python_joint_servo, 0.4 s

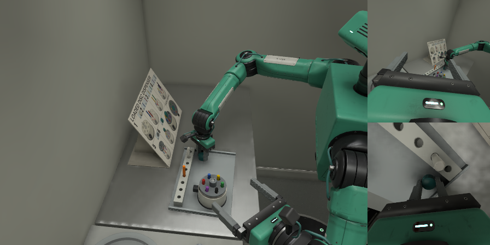R joints 81 22 -102 94 -100 75 17, 565 -47 825, 0 0 -100, 83 -56 0, 35. L joints 0 36 66 137 -72 83 -15, 357 428 1217, 80 -59 -7, -60 -80 -3, 110. Torso joints 635. Base. Camera 330 859 1777, 26 -73 -63, -95 -31 -2
right.servo_j([1.415, 0.390, -1.784, 1.638, -1.740, 1.313, 0.305])
right.gripper.move(0.035)
left.servo_j([-0.007, 0.631, 1.155, 2.383, -1.251, 1.456, -0.269])
left.gripper.move(0.110)
torso.move(0.635)
base.move(0.000, 0.000, 0.000)

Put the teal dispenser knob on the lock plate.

right.servo_j([1.467, 0.402, -1.759, 1.670, -1.694, 1.357, 0.180])
right.gripper.move(0.031)
